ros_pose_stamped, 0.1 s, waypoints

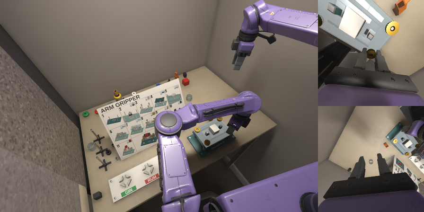R 590 -200 321, 0 0 -100, -88 47 0, 37. L 385 -122 91, 0 0 -100, 58 -81 0, 26. Base. Camera 105 282 747, 63 -12 -77, -26 -96 -7
right_pose: {position: {x: 0.5895, y: -0.2001, z: 0.3213}, orientation: {x: 0.516, y: -0.857, z: 0.001, w: 0.001}}
right_gripper: {position: 0.0371}
left_pose: {position: {x: 0.3848, y: -0.1222, z: 0.0911}, orientation: {x: -0.953, y: -0.304, z: -0.002, w: 0.001}}
left_gripper: {position: 0.0262}
base: {forward: 0.0000, left: 0.0000, turn_left: 0.000}

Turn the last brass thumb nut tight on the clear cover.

right_pose: {position: {x: 0.5903, y: -0.2005, z: 0.3217}, orientation: {x: 0.516, y: -0.857, z: 0.001, w: 0.001}}
left_pose: {position: {x: 0.3845, y: -0.1223, z: 0.0911}, orientation: {x: -1.000, y: -0.008, z: 0.000, w: 0.001}}
left_gripper: {position: 0.0000}
base: {forward: -0.0009, left: 0.0000, turn_left: 0.001}
